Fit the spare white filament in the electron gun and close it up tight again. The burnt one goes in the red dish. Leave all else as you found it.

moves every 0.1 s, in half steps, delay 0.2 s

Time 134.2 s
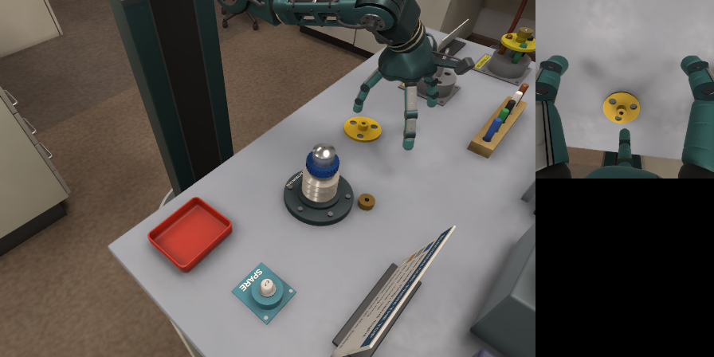C548 R564613391511599493411507456148t500416653i573542653m427542653e489562427

hold
R498490499501504498500t500506500i495497500m505497500
R494472498499512497500t500512500i490494500m510494500
R488452493500520496500i490494500m510494500
R484434491499528493500t500509500i491495500m509495500
R479426487499534491500t500506500i491495500m509495500
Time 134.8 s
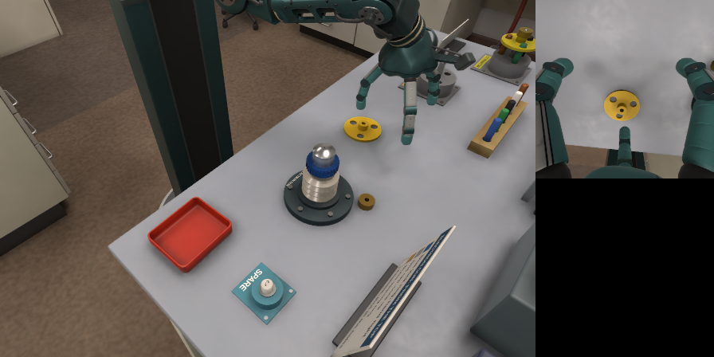C548 R563607391512599492408508462131t500426653i564537653m436537653e488563428

R476426486499536491500t500505500i491495500m509495500
R468434483499536493500t500505500i491495500m509495500
R465440479499536493500t500507500i491495500m509495500
R461448475499536491500t500508500i491495500m510495500
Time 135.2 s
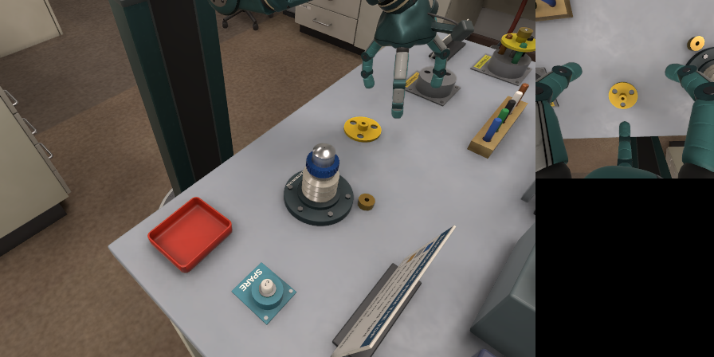C548 R558592388516598488402514486111t500433653i554531653m446531653e484564430

R458454472499536491500t500508500i490494500m510494500
R452460469499536493500t500508500i496498500m504498500
R446468467499536493500t500508500i496498500m504498500
R440474462499536493500t500508500i497498500m503499500
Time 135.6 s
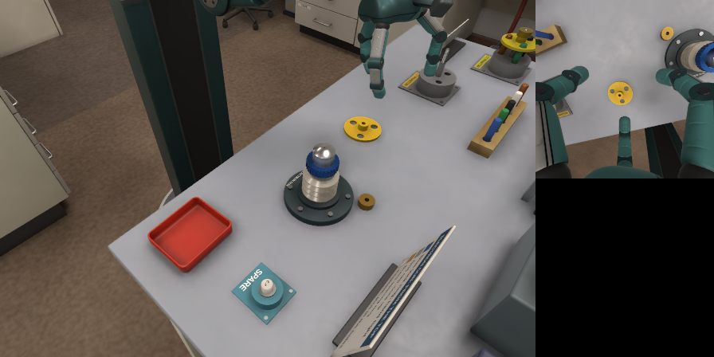C548 R549582382518597483403520512089t500443653i544525653m456525653e480565431

R436482461499534491500t500498500i499499500m501499500
R432488459499534491500t500507499i485492497m514492497
R430492456499536493500t500503500i499499500m501499500
R428492455499536493500t500509499i491495498m509495498
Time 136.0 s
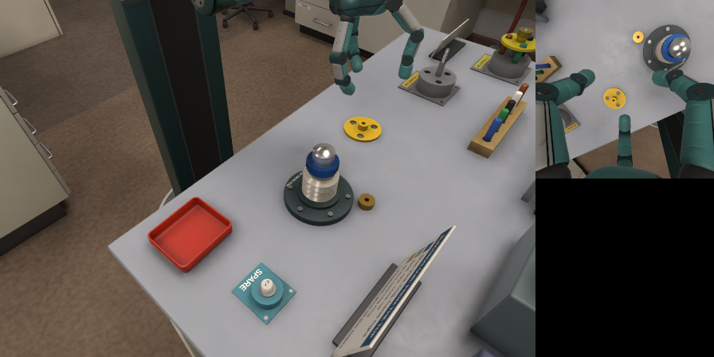C548 R536578374520596478410527535080t500447653i540523653m460523653e475566434

R430494456499536493500t500501500i506503501m494503501
R440496462498530495500
R456496471498522495500
R475498483499514497500
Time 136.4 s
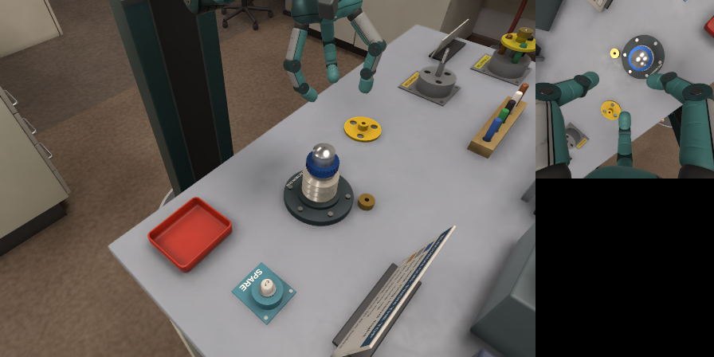C548 R522577365519594473423532556073t500453652i538522652m462522652e471567437

R490498494
hold
hold
R501502498t500501500i499500500m501500500
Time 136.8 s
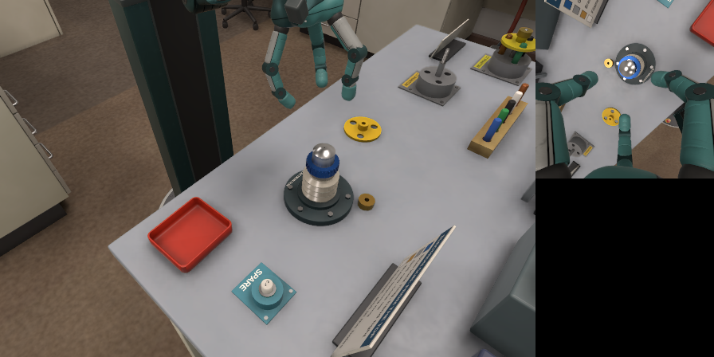C548 R519576363519594471427533560077t500453652i540523653m459524653e470567437

R504512491507502505500t500502500i497498500m503498500
R507526483512504507500t500510499i488493498m512493498
R513542475519506512500t500503500i497498500m503498500
R517554470524508516500i501501500m499501500
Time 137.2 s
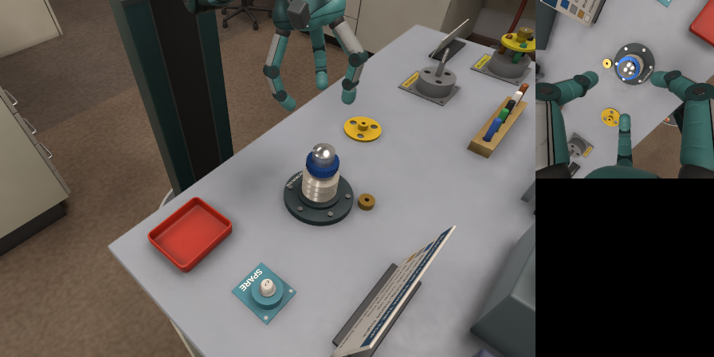C548 R519579361516596475427528562071t500455652i537521652m463522652e472566434

R517558470527508518500t500497501
R512560477527508518500t500498500
R507560483526508515500
R504558491523508514500
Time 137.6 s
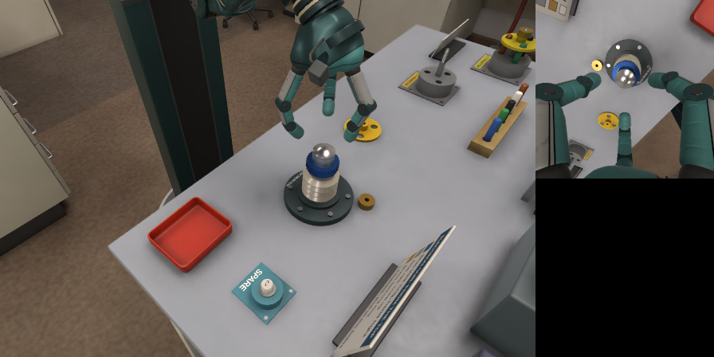C548 R522591356503600493429507570071t500456653i538522652m462522652e478564424

R502548496515506511500
R501540498508504506500
R500532500
R499528502
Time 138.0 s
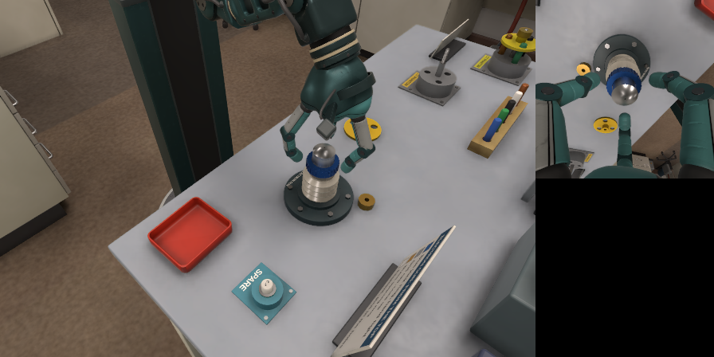C548 R522601355495600505432493573072t500456652i538522652m462522652e481562419

R499516502
R500506500
hold
hold
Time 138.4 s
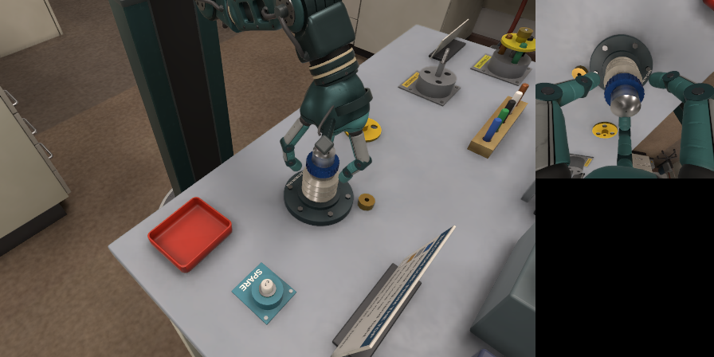C548 R522605355495600505432493573072t500456652i538522652m462522652e480562420

hold
R503500497 B499500500
R505500493 B496500500
R509500489 B493500500
R511498485 B490500500
R514498482 B488500500
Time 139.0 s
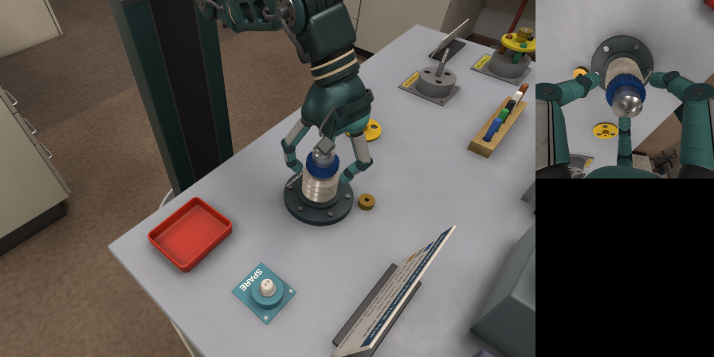C548 R522605355495600505432493573072t500456652i538522652m462522652e481562420

R515498480 B486500500
R518498477 B485500500
R519500475 B484500500
R519500475 B484500500
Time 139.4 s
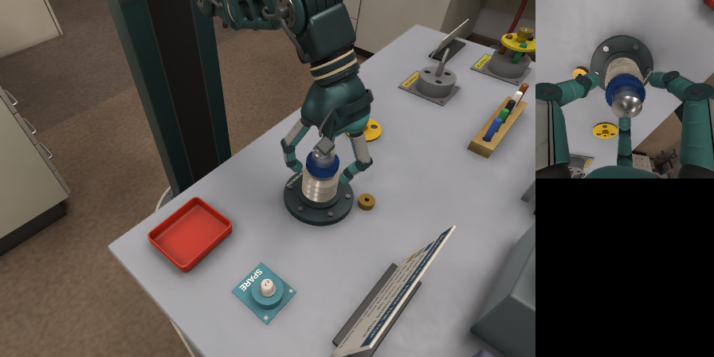C548 R522605355495600505432493573072t500456652i538522652m462522652e480560420

R517500479 B485500500
R517500481 B487500500
R513500484 B489500500
R511500485 B492500500
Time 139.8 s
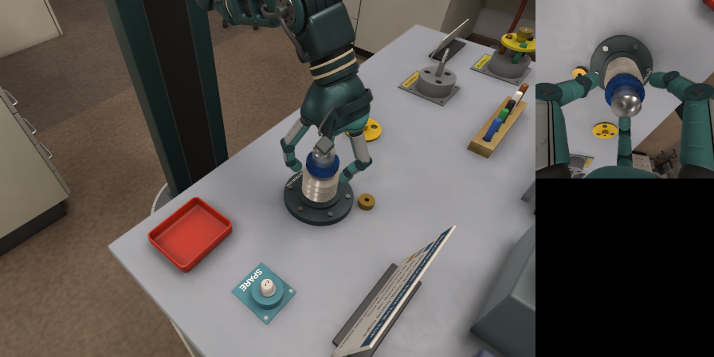C548 R522605355495600505432493573072t500456652i538522652m462522652e479557420

R506500490 B495500500
R505500493
hold
hold
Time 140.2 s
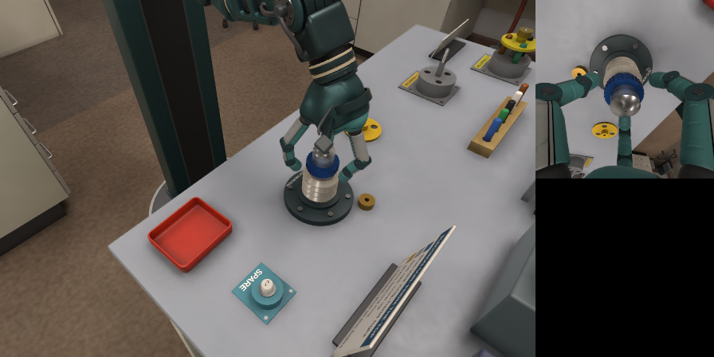C548 R522605355495600505432493573072t500456652i538522652m462522652e479556420

hold
R499500502
hold
hold
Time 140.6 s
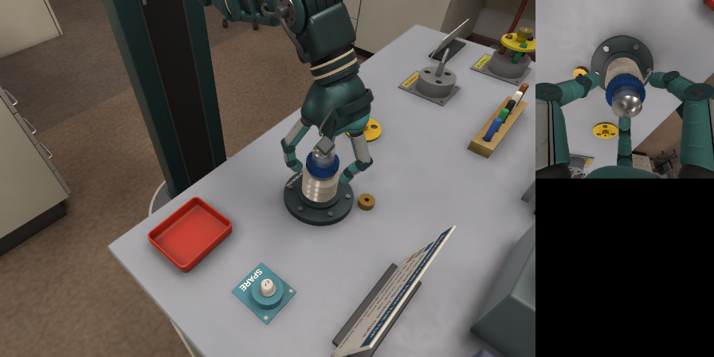C548 R522605355495600505432493573072t500456652i538522652m462522652e479556420

hold
hold
R500502500
Re499488502
Re499476502
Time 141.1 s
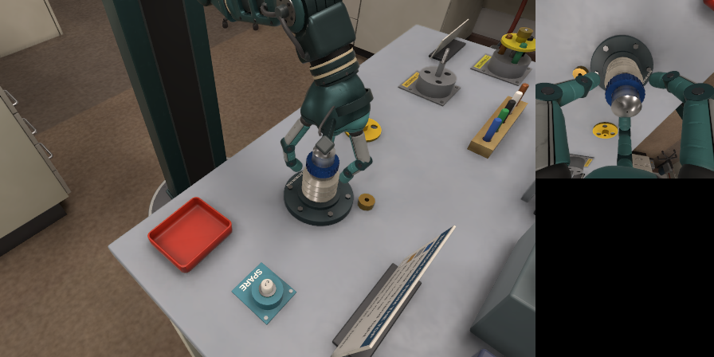C548 R522605355495600505432493573072t500456652i538522652m462522652e479556420

R500498500e499472502
Re499478502
hold
hold
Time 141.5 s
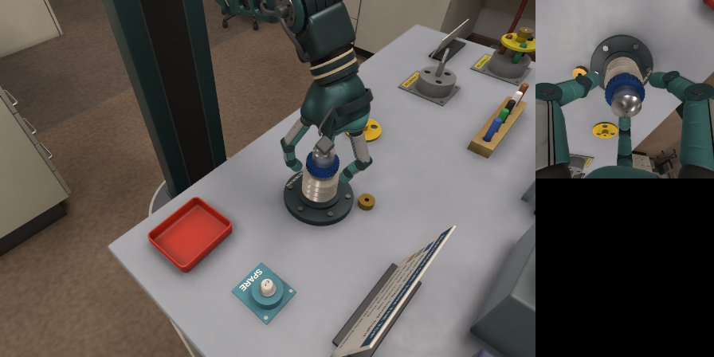C548 R522605355495600505432493573072t500456652i538522652m462522652e479552421

hold
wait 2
R500502500t500505500i496498500m504498500
R500504500
R500506500500498500500t500505500i496498500m504498500
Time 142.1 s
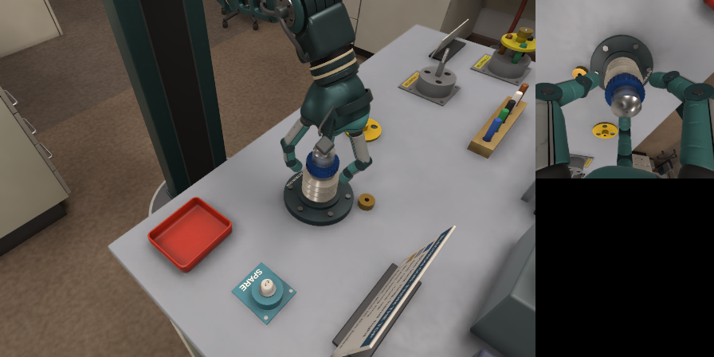C548 R522605355495600505432493573072t500456652i538522652m462522652e479551421

R500506500t500505500i496498500m504498500
R500506500500498500500t500505500i496498500m504498500
Rt500505500i496498500m504498500
R500500500500498500500t500505500i496498500m504498500
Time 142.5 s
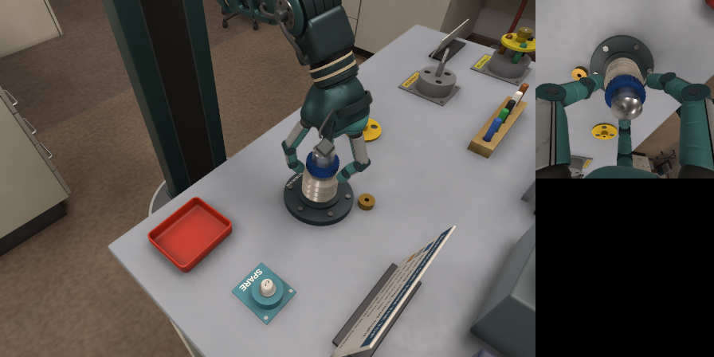C548 R522606355495600505431493572062t500461652i534520652m466520652e478551421

Rt500505500i496498500m504498500
Rt500505500i496498500m504498500
R500500500500496500500t500501500i499500500m501500500
R500500500500476500500t500511496i486492495m515492495
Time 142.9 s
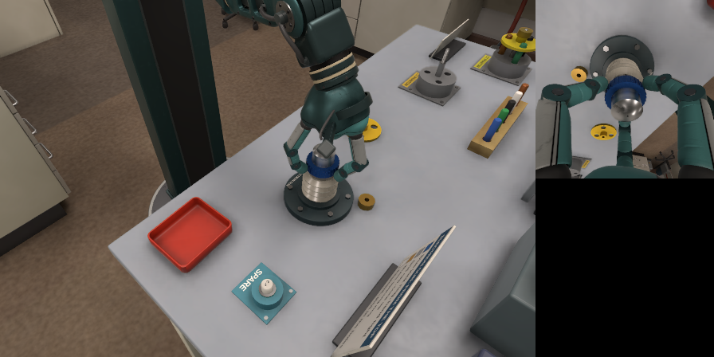C548 R522607355495600505431493572052t500467653i530517653m469518653e478551421

R499500502500454500500t500522490i472484486m528484486
R499500502500424500500t500531485i463479477m537479477
R499498502500402500500i465480478m536479478
R499498502502390501500t500529486i465480479
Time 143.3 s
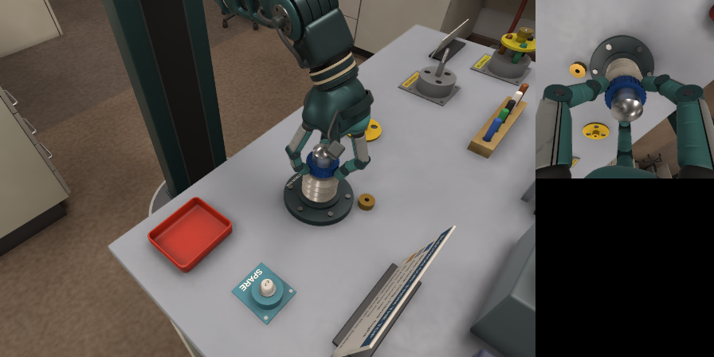C548 R522607355494600504420493560048t500469652i528516652m471517652e478551420

R499498502502390501500
R497498501500388500500
R497498501500388500500
R498496499502388501500
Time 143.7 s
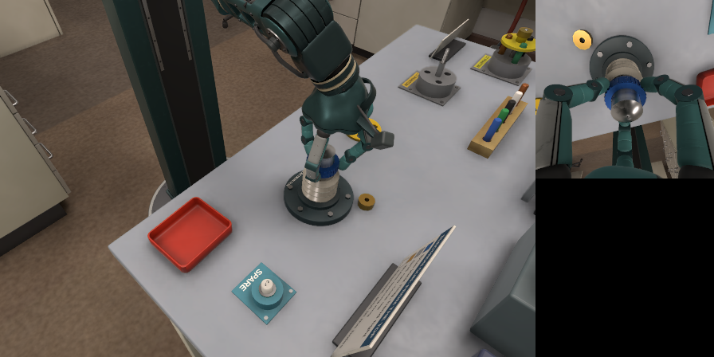C548 R522607355493600499402493482047t500469652i527516652m471517652e480545411

R498496499502390501500
R496498498500390500500
R497496497499390502500
R497496497499388502500
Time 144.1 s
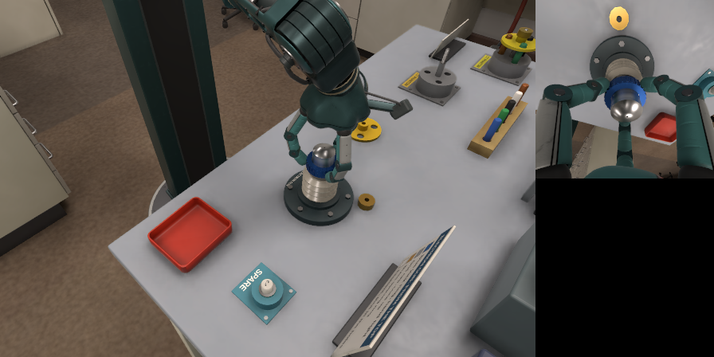C548 R522607355496600494444493417047t500469652i527516652m471517652e486535401

R497496497499388502500
R498496495499388502500
R498496495497388501500
R500496496498388499500
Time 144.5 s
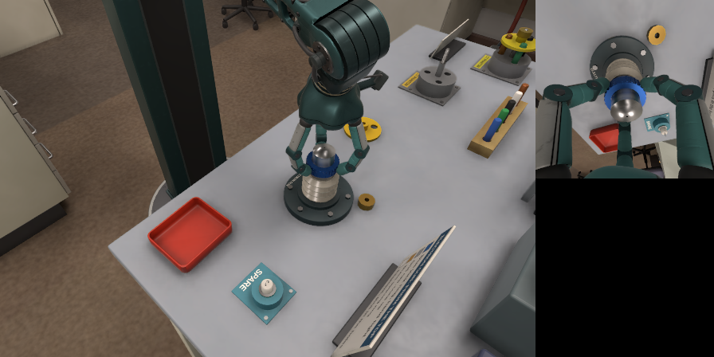C548 R522607356502600493519493402047t500469652i527516652m471517652e494524395

R500496494497390501500
R500498494497388501500
R502496494497388501500
R502496494498388499500
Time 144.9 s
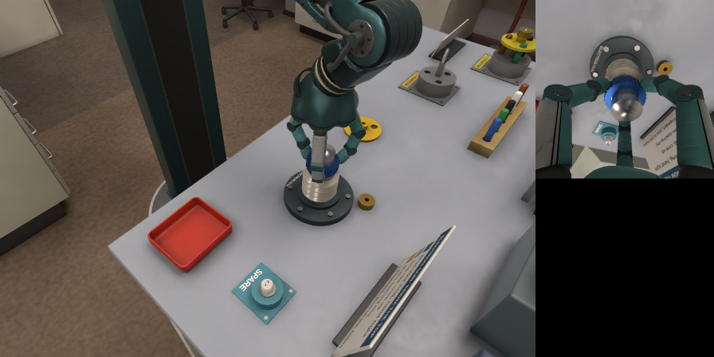C548 R522607356506600497583493445047t500469652i527516652m471517652e497527400

R502498494498390499500
R504498495496388498500
R504496495496388498500
R503498497498388499500
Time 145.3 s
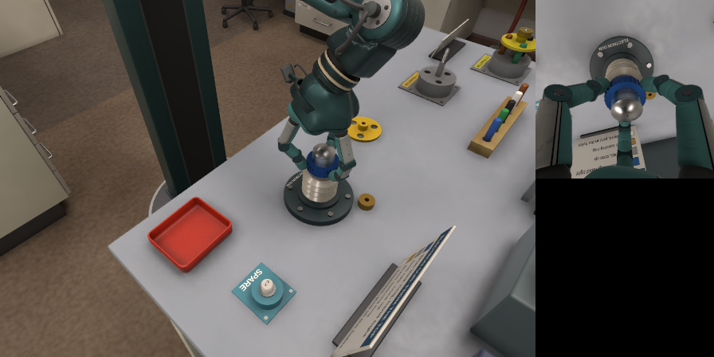C548 R522607355507600502598493519047t500469652i527516652m471517652e494538410

R505498498498388499500
R505498498499388497500
R504498500499388497500
R504498500499388497500
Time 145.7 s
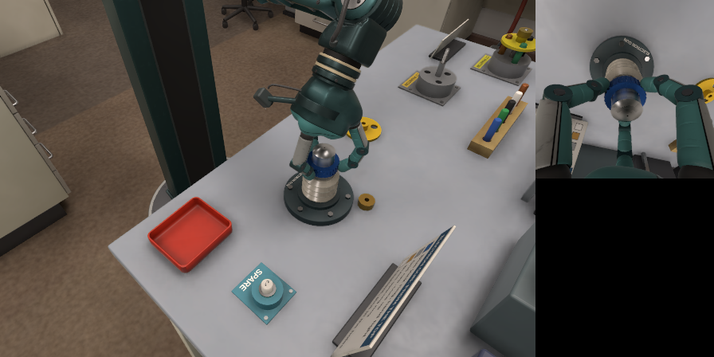C548 R522607355504600506563493578047t500469652i527516652m471516652e489545417

R504498500500392500500
R504498500500412500500
R502498501499436497500
R502498501499464497500
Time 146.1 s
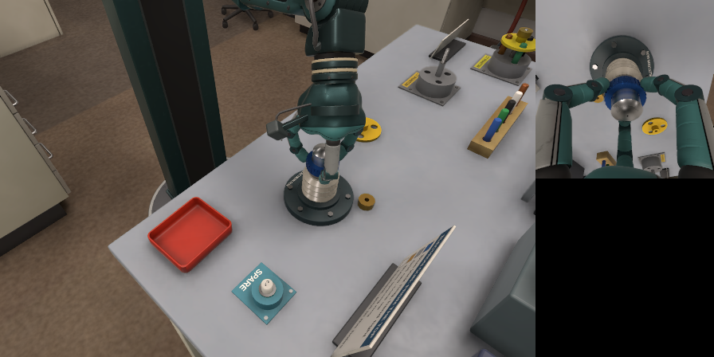C548 R522607355499600507489493599047t500469652i527516652m471517652e482550422

Rm535478479
hold
Rm535478479
Rt500522491i473485486m528483486
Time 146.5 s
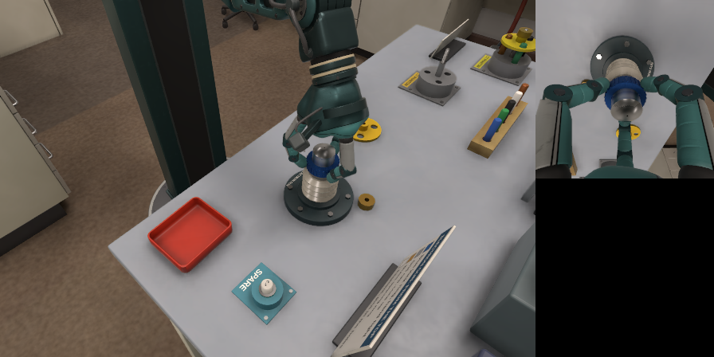C548 R522607355498600506460494591047t500469652i527516652m471517652e480551422

R502496501t500508498i490494497m510494497
R502496501502502501500t500499500i500500501m500500501
Rt500499500i501500500m499501500
R502498501500506500500t500499499i501501499m499501499
R500498500500524500500t500498499i501500499m499501499
R499500502500546500500t500494500i503502500m496502500
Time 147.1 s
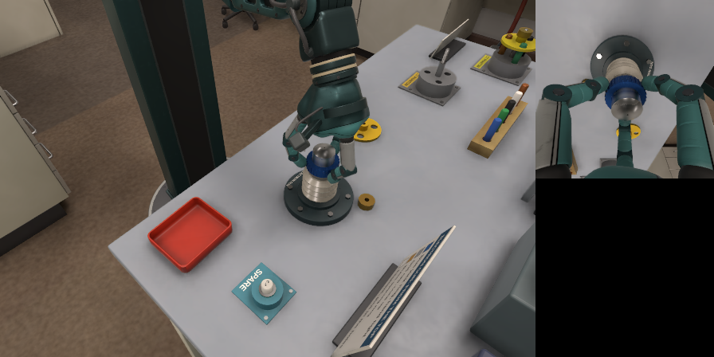C548 R522606355498600506460493591051t500467652i530517653m470518653e480551422

R497500501502576501500i504502500m496503500
R497502501502598501500t500495501i504503500m497502500
R500500500499610502500i502501500m499501500
R500500500499612502500
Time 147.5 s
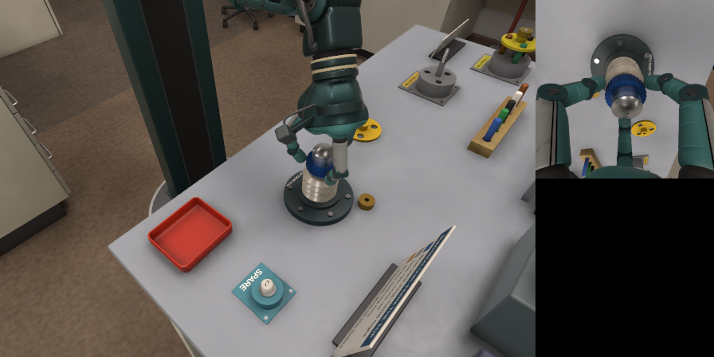C548 R522606355500600507490493599059t500463652i532519652m467519652e482551422

R500500500500612500500
R500500500500612500500
R500500500500612500500
R500498500499612502500
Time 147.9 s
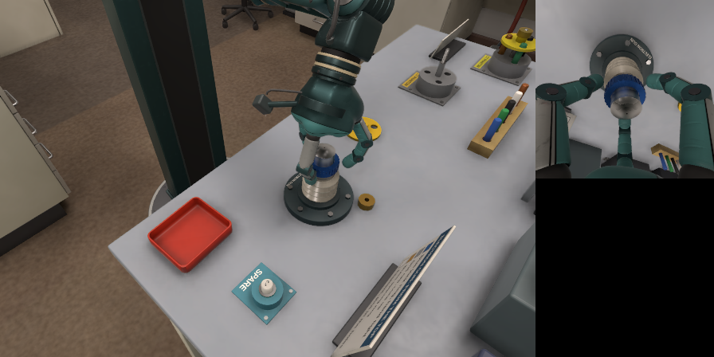C548 R522606355506600505570492571063t500460652i535520652m465520652e490543415

R500498500499612502500
R500498500500612500500
R500500500500610500500
R498500499500610500500
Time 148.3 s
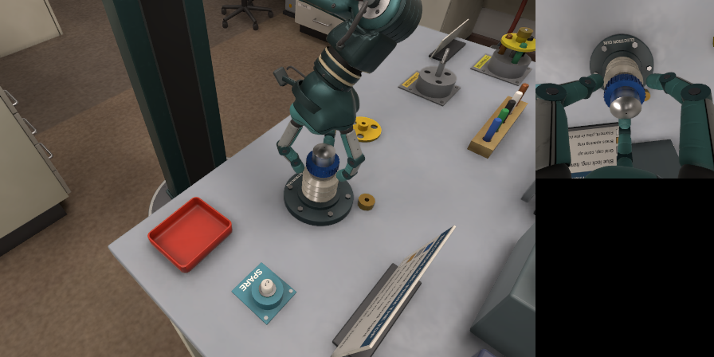C548 R522606355507600499600493499063t500460652i535520652m465520652e496533405

R500498500500612500500
R498500499500612500500
R500500500501610498500
R500500500501612498500
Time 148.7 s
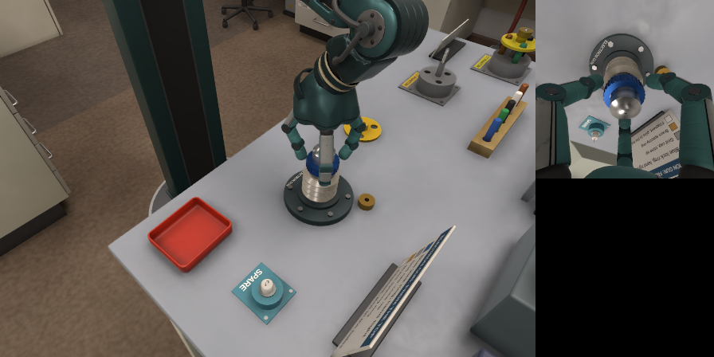C548 R522606355505600494569493428063t500460652i535520652m465520652e497523396

R500500500500612500500
R500500500500610500500
R499500502500610500500
R499500502501612498500
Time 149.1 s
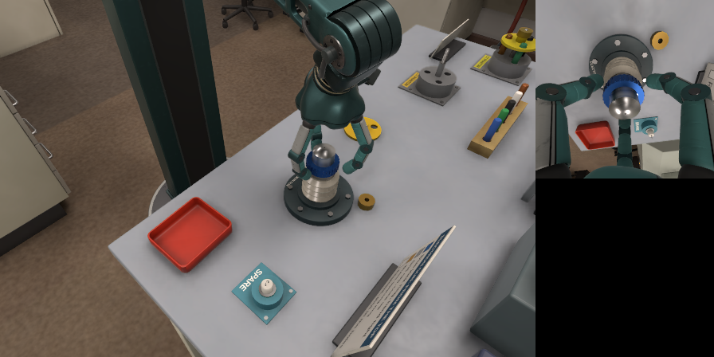C548 R522606355499600492497492400063t500460652i535520652m465520652e490529397

R500502500501612498500
R500502500500610500500
R500500500500612500500
R500500500498612499500
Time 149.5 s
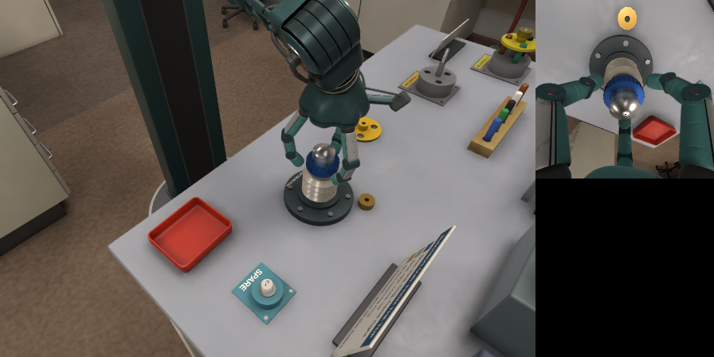C548 R522606355495600495427493432063t500460652i535520652m465520652e482540405

R499502502498612499500
R499502502500610500500
R500500500500610500500
R500500500500608500500
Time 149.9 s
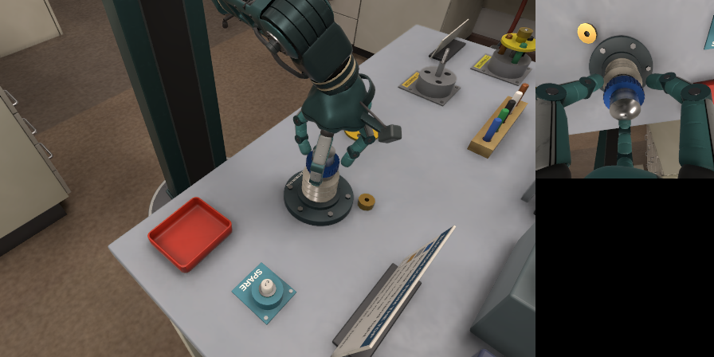C548 R522606355493600500400493505063t500460652i535520652m465520652e478548415

R502500501498590499500
R500500500498566499500
R500500500500536500500
R500500500
